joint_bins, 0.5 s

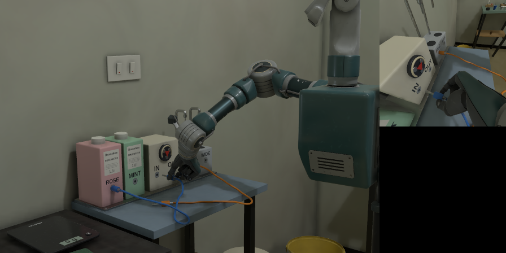R joints 102 15 -122 94 -115 83 14, 623 -46 67, 62 17 -77, -4 -97 -25, 4, tips 15 34 124, 15 61 125, 7 45 62, -10 43 56, -22 42 51. Torso joints 607. Base. Camera -348 1140 511, 59 -78 -18, -80 -60 -1

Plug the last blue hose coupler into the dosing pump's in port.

125 127 126 117 120 119 119 0 128 128 128 128 128 128 128 128 128 128 128 128 128 128 128 128 128 128 128
